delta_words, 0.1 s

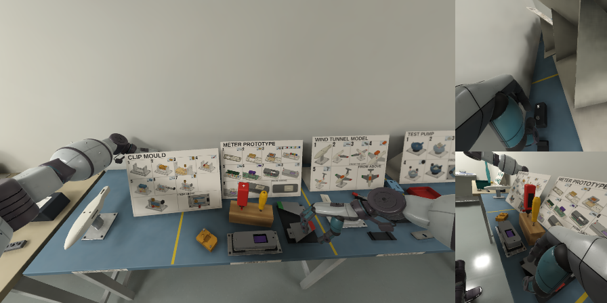R 329 601 268, -29 91 -31, -73 0 68, 34, tips 21 31 153, 30 85 154, 6 86 154. L -419 636 664, 11 99 5, -90 13 -42, 6, tips 24 -39 133, 26 -77 135, 9 -54 93. Base. Camera 689, 0 61 79, 100 0 0

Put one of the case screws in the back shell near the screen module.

R right 0 open 1t500500500i500500500 L right 11 down 20 tipnear 1 tipleft 1 close 1t500500500i500500500m500500500 B500500500
